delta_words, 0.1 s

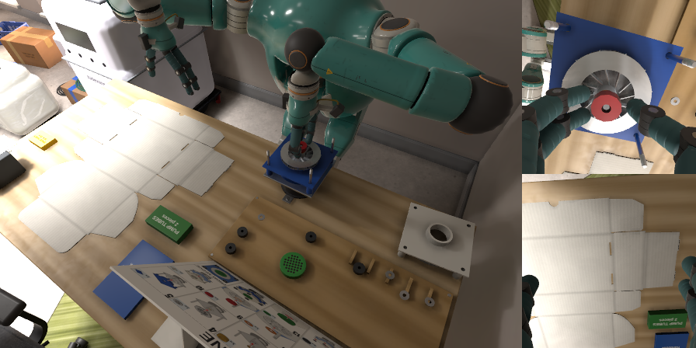R -262 449 709, 0 100 0, 83 0 -56, 126, tips 0 -75 146, 12 74 147, -12 74 147. L 58 523 521, 0 100 0, -38 0 -93, 32, tips 0 25 146, 12 -25 146, -12 -24 146. Base. Camera 1406, -5 77 64, 100 7 0

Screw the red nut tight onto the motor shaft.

R right 0 L right 1 ccw 27 open 1t500500500i500500500m500500500 B500500500
